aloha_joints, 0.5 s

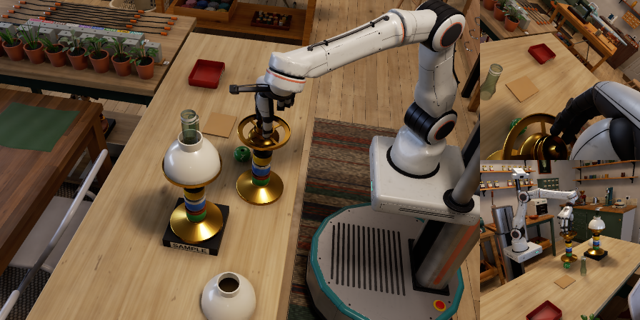R joints -37 14 84 -75 121 72, 540 194 268, -1 -1 -100, 22 -98 0, 50, tips 23 30 177, 34 101 178, 9 100 178, -14 60 81, -31 59 73. Torso joints 439. Base. Camera 460 1119 1052, 11 -70 -71, -98 -18 2
[-0.638, 0.248, 1.459, -1.317, 2.120, 1.256, 0.37, 0.023, 0.030, 0.177, 0.034, 0.101, 0.178, 0.009, 0.100, 0.178, -0.014, 0.060, 0.081, -0.031, 0.059, 0.073, 0.439, 0.000, 0.000, 0.000]

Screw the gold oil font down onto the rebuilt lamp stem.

[-0.640, 0.085, 1.658, -1.179, 1.728, 1.133, 0.39, 0.022, 0.029, 0.177, 0.033, 0.104, 0.178, 0.009, 0.103, 0.178, -0.014, 0.057, 0.091, -0.030, 0.057, 0.081, 0.439, 0.000, 0.000, 0.000]
